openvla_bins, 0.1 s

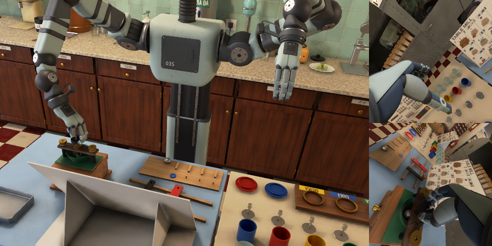R -351 48 1057, -6 86 51, 81 34 -48, 28, tips 12 19 104, 20 58 105, 4 60 105, -8 36 47. L 241 -90 832, -5 86 51, 25 -48 84, 81, tips 13 10 103, 18 -89 104, 3 -89 105, -11 -90 102. Base. Camera 776, 6 -86 -51

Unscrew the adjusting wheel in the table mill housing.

128 128 128 129 92 106 39 128 128 128 128 128 128 128 128 128 128 128 128 128 128 128 128 128 128 255 128 128 128 128 128 128 128 128 128 128 128 128 128 128 128
